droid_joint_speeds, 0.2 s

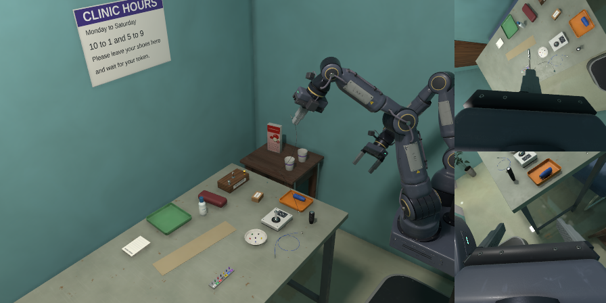R joints -10 27 -15 123 67 38 57, 419 -65 953, 22 72 -65, 89 -42 -16, 110. L joints -37 26 -92 35 22 98 103, 469 433 1380, 42 24 -87, -54 -71 -46, 0. Torso joints 519. Base. Camera -263 1468 1994, 63 -59 -50, -71 -70 -7

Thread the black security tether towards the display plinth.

[0.00, 0.00, 0.00, 0.00, 0.00, 0.00, 0.00, 0.00, -0.01, 0.00, 0.00, 0.00, 0.00, 0.00, 0.00, 1.00, 0.000, 0.008, -0.008, 0.00]
